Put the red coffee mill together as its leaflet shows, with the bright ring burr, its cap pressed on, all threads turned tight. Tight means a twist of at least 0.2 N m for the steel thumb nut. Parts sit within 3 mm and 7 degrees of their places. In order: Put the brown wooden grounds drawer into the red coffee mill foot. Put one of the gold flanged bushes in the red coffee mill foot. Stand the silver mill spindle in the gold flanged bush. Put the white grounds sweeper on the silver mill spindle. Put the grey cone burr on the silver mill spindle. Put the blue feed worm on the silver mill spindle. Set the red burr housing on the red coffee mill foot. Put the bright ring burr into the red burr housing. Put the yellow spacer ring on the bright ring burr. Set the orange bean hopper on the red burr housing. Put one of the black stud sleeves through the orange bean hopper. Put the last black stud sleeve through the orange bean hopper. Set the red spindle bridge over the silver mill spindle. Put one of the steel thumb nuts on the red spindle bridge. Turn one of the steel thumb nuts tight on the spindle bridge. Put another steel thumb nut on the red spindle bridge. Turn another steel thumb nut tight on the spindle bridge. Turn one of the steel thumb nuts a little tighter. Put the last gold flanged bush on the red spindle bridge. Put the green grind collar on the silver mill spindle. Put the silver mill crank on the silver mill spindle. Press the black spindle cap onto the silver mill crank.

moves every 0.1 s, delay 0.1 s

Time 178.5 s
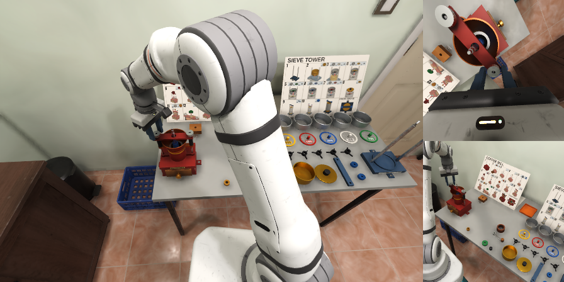C550 R451627367499600501463501407033e505526305

R500500499500440500500
R500500499500436500500
R501500500500435500500
R501499500500435500500
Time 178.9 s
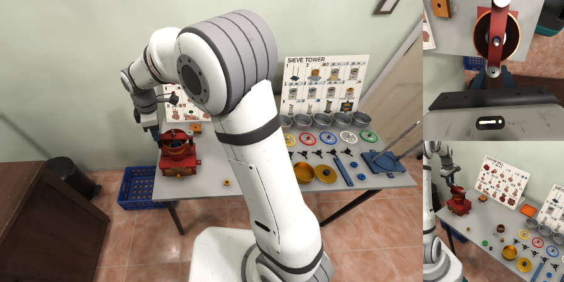C550 R451627367499600501556501417033e505525305

R500499500500435500500
R500500499500435500500
R500500500500435500500
R501500500500435500500
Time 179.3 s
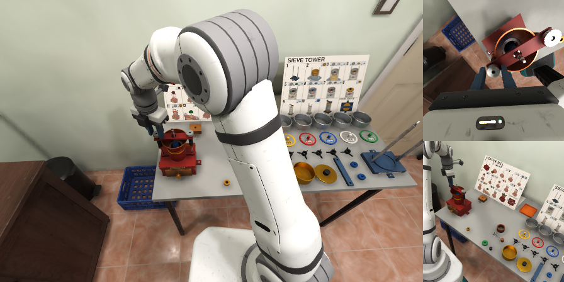C550 R451627366499600501598501481033e505525305

R501500500500435500500
R501500500500436500500
R500500500500436500500
R500500501500435500500
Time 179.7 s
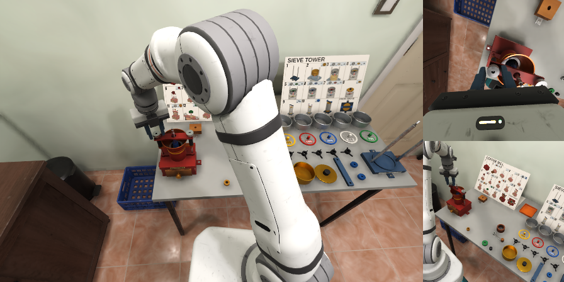C550 R451627366499600500576501565033e505525305

R500500500500435500500
R500500500501435500500
R500500500501435500500
R500500500500435500500
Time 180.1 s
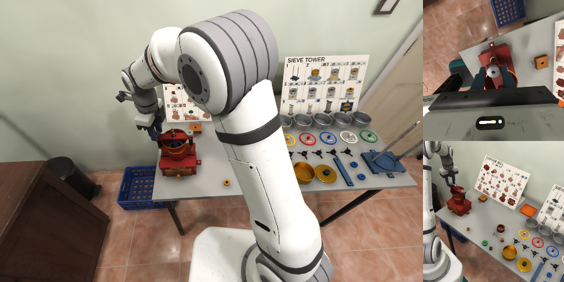C550 R451627367499600501497499600033e505525305

R500500501500435500500
R500500501500436500500
R500499500501436500500
R500499499500435500500
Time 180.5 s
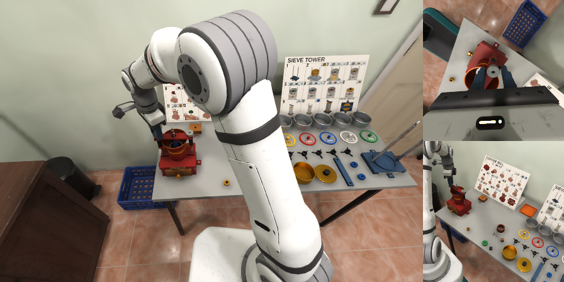C550 R451627367499600501414499551033e505526305

R500500499500435500500
R500500500500435500500
R500500500500442500500
R500499500500454500500
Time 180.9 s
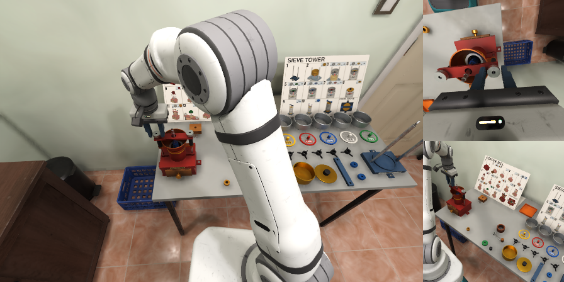C550 R451627367499600501403500477033e505526305

R500500500500470500481
R500500500500486500500
hold
hold
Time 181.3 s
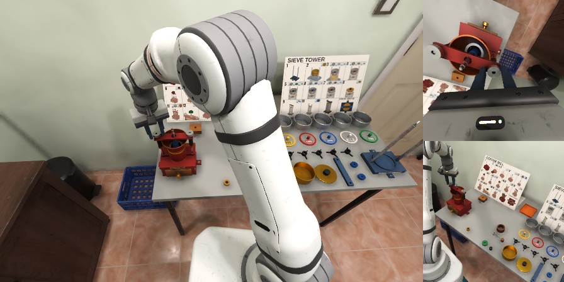C550 R451627367500600501412500452026e505526305

R500500500
hold
R500500500500507500500
R500500500500518500500
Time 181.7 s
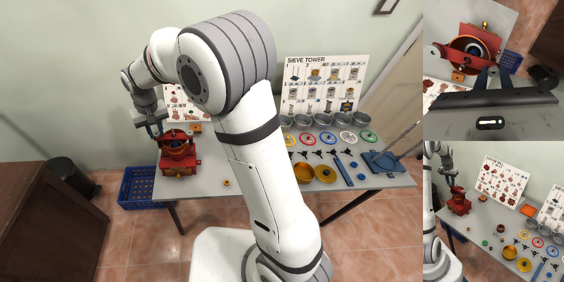C550 R451627367500600501409500458025e505526305

R500500500500535500500
R500500500500550500500
R500500500500561500500
R500500500500564500500
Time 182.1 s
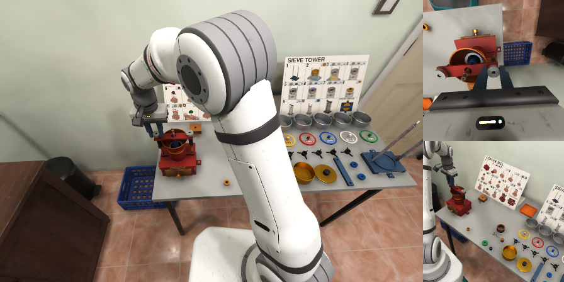C550 R451627367499600500404499526025e505526305

R500500500500565500500
R500500500500565500500
R500500500500565500500
R500500500500565500500
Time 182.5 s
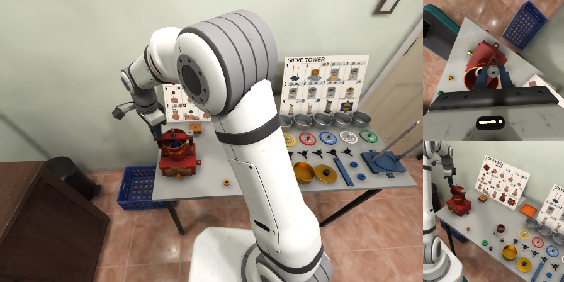C550 R451627367499600500450499587025e505526305

R500500500500565500500
R500500500500564500500
R500500500500564500500
R500500500500565500500
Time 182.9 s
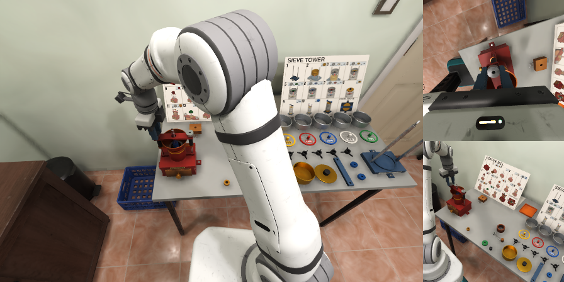C550 R451628367499600501547500588025e505526305

R500500500500565500500
R500500500500565500500
R500500500500565500500
R500500500500565500500
